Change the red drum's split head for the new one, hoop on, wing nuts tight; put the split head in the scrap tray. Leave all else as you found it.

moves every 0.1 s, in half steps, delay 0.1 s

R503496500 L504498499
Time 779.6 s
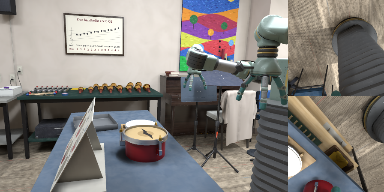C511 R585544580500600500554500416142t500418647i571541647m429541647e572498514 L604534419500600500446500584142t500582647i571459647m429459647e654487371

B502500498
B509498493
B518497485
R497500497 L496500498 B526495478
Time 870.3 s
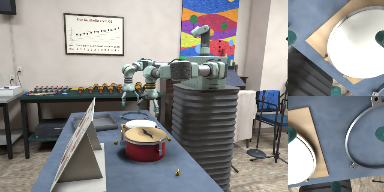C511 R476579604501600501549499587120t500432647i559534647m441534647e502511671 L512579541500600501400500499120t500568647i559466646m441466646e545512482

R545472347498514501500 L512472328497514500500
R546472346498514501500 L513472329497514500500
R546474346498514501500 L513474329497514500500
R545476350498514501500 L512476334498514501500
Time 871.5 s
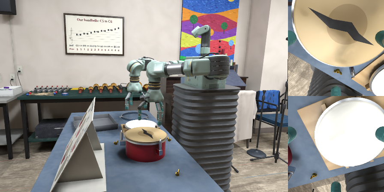C511 R488572555501600500563500578120t500432647i559534647m441534647e504508624 L514572488500600500401500515120t500568647i559466646m441466646e579505460

hold
hold
hold
R501496507 L501496507
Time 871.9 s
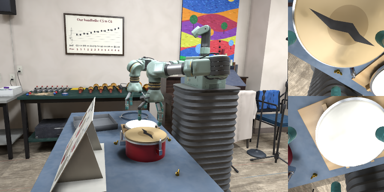C511 R488572555501600500563500578120t500432647i559534647m441534647e504508624 L514572487500600500401500515120t500568647i559466646m441466646e579505460

R499496508 L499496508
hold
hold
hold
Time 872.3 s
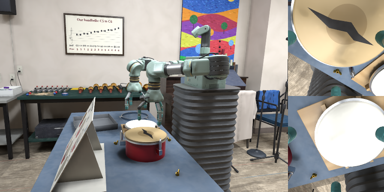C511 R488572556501600500563500578120t500432647i559534647m441534647e504508625 L514572488500600500401500515120t500568647i559466646m441466646e579505460

R503498503 L503496503
B500504500
B501514500
B502527501
B504539502
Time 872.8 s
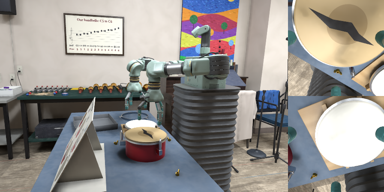C511 R488572555501600499563500578120t500432647i559534647m441534647e504508622 L514572487500600500401500515120t500568647i559466646m441466646e579505458

B504547502
B504551502
B504550502
B504545501
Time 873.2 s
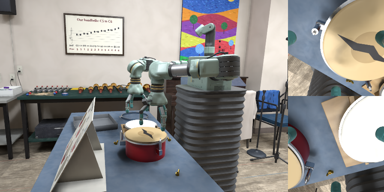C511 R490572534501600500562500578120t500432647i559534647m441534647e506508603 L517573467500600500401500515120t500568647i559466646m441466646e582505439

B503535501
B502523501
hold
hold
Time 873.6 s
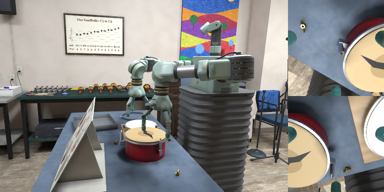C511 R492572518500600500562500579120t500432647i559534647m441534647e507508589 L519572451500600501401500514120t500568647i559466646m441466646e584505424

hold
hold
hold
hold
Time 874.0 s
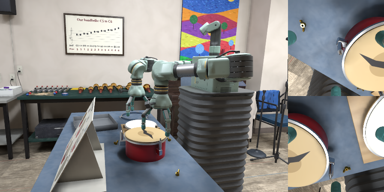C511 R492572520501600499562500578120t500432647i559534647m441534647e508508589 L519572453500600500401500515120t500568647i559466646m441466646e584505424

hold
hold
hold
R499522508 L498520507
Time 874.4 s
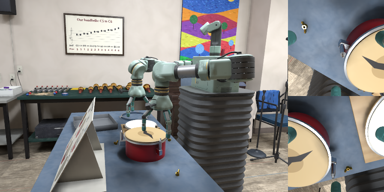C511 R492572518501600500562500579120t500432647i559534647m441534647e508508588 L519572451500600500401500514120t500568647i559466646m441466646e584505424

R498550507 L495548507
R498580507 L497578505
R497594505 L497592505
R500588506 L498586504
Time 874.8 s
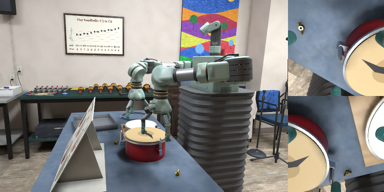C511 R492578519501600500562500578120t500432647i559534647m441534647e507512588 L519578452500600500401500514120t500568647i559466646m441466646e583508424

R501570504 L500568506
R504542499500500503500 L499540511
R509520492 L498518515
R511506488 L496504520
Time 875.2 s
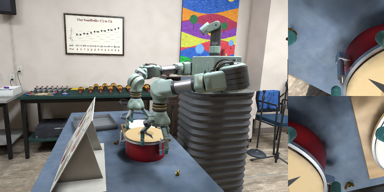C511 R491590519501600500562500578120t500432647i559534647m441534647e508520588 L518591452500600500401500514120t500568647i559466646m441466646e581514425

R509500486 L496500520
R508498488 L494498518
R506496489 L495498515
hold
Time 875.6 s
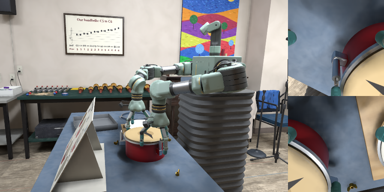C511 R493592517500600500562500579120t500432647i559534647m441534647e509521585 L517592455500600500401500514120t500568647i559466646m441465646e579515425

R506496495 L498496510
Lt500502500m499503500
Rt500498500
Rm498497499 Lt500503500
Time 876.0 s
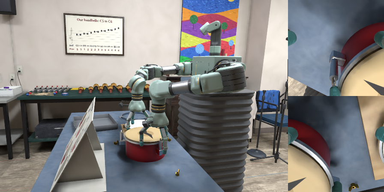C511 R493592516499600500563500578119t500434647i559534647m443536647e509521584 L517592455500600500401500514119t500567647i559466646m442464646e579515426

Rt500497500 Lm498504500
R506494498t500503500i496498500m501496500 L499494508t500498499i496502500m503506500
R506476498t500511500i490494500m509492500 L499476508t500489499i489506500m509509500
R506452498t500501500i499499501m501497501 L498452510t500499500i498501501m501504501
R501416504t500499500i500500501m501496501 L492416515t500499501i499501501m501504501
R492388515499500498500t500499500i501501500m500496501 L483386523500504500500t500500501i501500500m500505501
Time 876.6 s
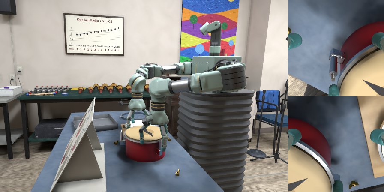C511 R493588516499600500562500578110t500438647i554531647m446535647e509519584 L517588455500600500401500514110t500563647i553469647m446464646e579514426

R474370534499502498500 L462370541t500499500
R455368552499504498500 L441366557500506500500
R437376568499504498500 L421374574500508500500
R428384579499506498500 L408384583500510500500
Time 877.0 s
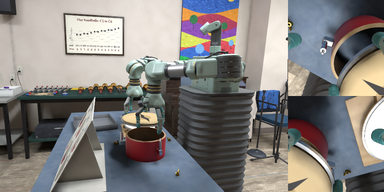C511 R488570522500600500564500577109t500438647i554531647m447535647e508508589 L511570461500600500401500515110t500563647i553470647m446464647e575505428

R422394587499506498500 L400392589500510500500
R419398589498506501500 L397398592500510500500
R416404592498506501500 L394404595500510500500
R414408593500506500500 L392408599500510500500
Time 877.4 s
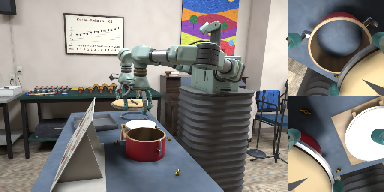C511 R475554535500600500567500574109t500438647i554531647m447535647e507496598 L495554473500600499402500520110t500563647i553470647m446464647e560496439

R413414595500508500500 L391412600500510500500
R414418596499508498500 L391418600501510502500
R419428589 L398426594501510502500
R428436581498506501500 L409436587501508502500
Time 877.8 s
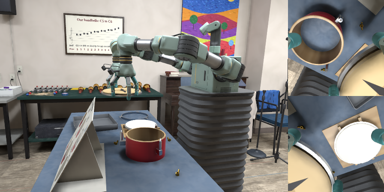C511 R461541550500600500570500571109t500438647i554531647m447535647e508488603 L478541488501600499403501524110t500563647i553470647m446464647e545487459

R438446569498504501500 L422446575501508502500
R457458551 L442458558
R472470535500502500500 L460470543
R481478524 L472478532501504502500
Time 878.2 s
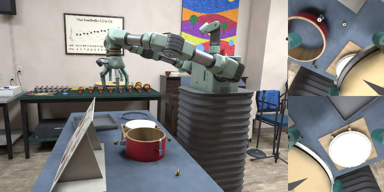C511 R450534562500600500573500569109t500438647i554531647m447535647e509485602 L466534498501600499404501527110t500563647i553470647m446464647e535484481

R487484519 L478484527500504500500
R490486516 L484484527501504502500e466538635
R495490512498500501500 L493488525e475538612
hold
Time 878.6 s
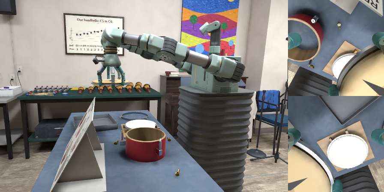C511 R446531565500600500573500568109t500438647i554531647m446534647e510486596 L461531501501600500404501528110t500563647i553470647m447464647e531486498

R510496502
hold
R515498495500498500500
hold
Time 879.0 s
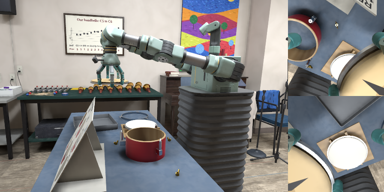C511 R446531566500600500574500568109t500438647i554531647m447535647e510486594 L460531503500600499404500529110t500563647i553470647m447464647e529489506

L512498508
hold
hold
hold
